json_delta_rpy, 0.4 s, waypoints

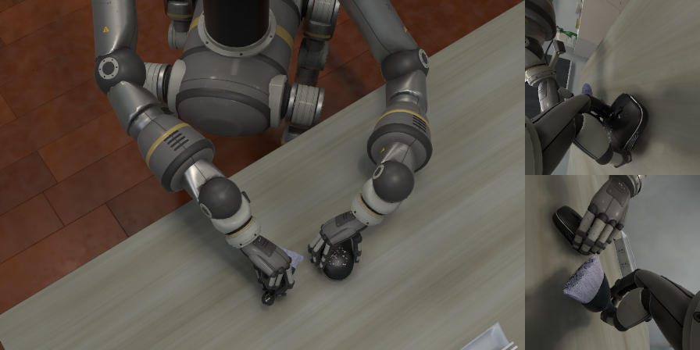R 787 220 51, 47 7 -88, 18 97 17, 11, tips 13 26 104, 21 49 105, 6 51 105, -9 35 47, -18 35 43. L 694 329 19, 47 12 -88, -18 98 4, 58, tips 12 -6 105, 18 -76 105, 3 -76 105, -10 -71 102, -23 -71 93. Camera 1360 307 1502, -48 -9 -87, -18 98 0

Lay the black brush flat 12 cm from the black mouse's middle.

{"right": {"position": {"x": -1.5, "y": 8.0, "z": -12.4}, "rotation": {"roll": 0.1, "pitch": 0.0, "yaw": 1.2}, "grip": 0.00, "thumb": {"thumb_x": 2.6, "thumb_y": 21.3, "thumb_z": -8.8}, "index": {"index_x": -2.8, "index_y": -10.4, "index_z": -4.0}, "middle": {"middle_x": -1.6, "middle_y": -10.0, "middle_z": -4.6}, "ring": {"ring_x": -0.2, "ring_y": 0.2, "ring_z": -0.2}, "little": {"little_x": 0.3, "little_y": 0.0, "little_z": -0.1}}, "left": {"position": {"x": -0.1, "y": 0.1, "z": -1.9}, "rotation": {"roll": 0.1, "pitch": 0.1, "yaw": 0.0}, "grip": 0.54, "thumb": {"thumb_x": 1.2, "thumb_y": -20.9, "thumb_z": -2.0}, "index": {"index_x": -0.1, "index_y": 11.6, "index_z": 0.0}, "middle": {"middle_x": 0.3, "middle_y": 9.6, "middle_z": -0.8}, "ring": {"ring_x": 0.1, "ring_y": 0.8, "ring_z": 0.0}, "little": {"little_x": -0.3, "little_y": -0.5, "little_z": -1.0}}}
